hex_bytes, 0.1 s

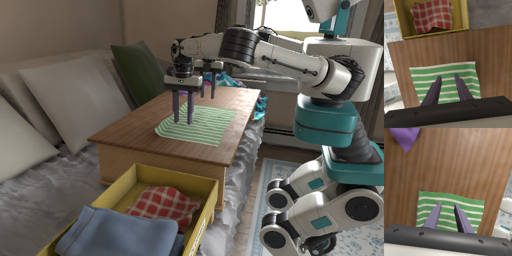R 82 361 1268, 0 100 0, 95 0 -31, 40. L -27 362 936, 0 100 0, -95 0 31, 40. Base. Camera 1184, 1 39 92, 100 -2 0

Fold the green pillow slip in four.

800800800800800800B0D800800800800800800AF3800800800
